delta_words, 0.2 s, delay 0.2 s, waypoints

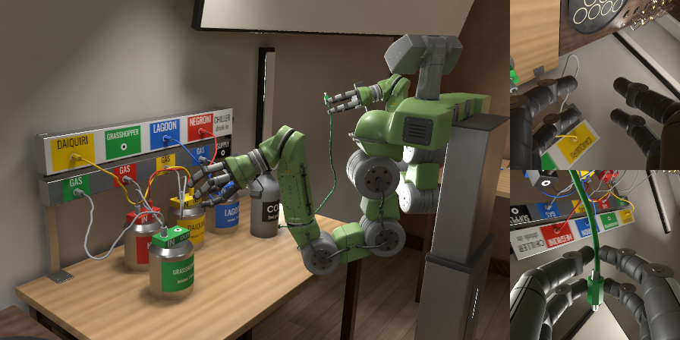R 279 251 1677, -95 29 -15, 5 -32 -95, 2, tips 18 -7 148, 18 11 148, -18 14 146, -18 -14 146. L -124 394 1107, -86 49 -15, -25 -65 -71, 34, tips 18 25 146, 18 -25 147, -18 -25 146, -18 25 147. Base. Camera 767, 1 28 96, 100 -4 0

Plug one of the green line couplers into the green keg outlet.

R right 10 up 50 near 20 tipaway 9 cw 2 tipleft 2 close 2t500520490i500473486m500477489r500523490 L up 1 tipaway 0 close 1t500499500i500500500m500500500r500500500 B500500500
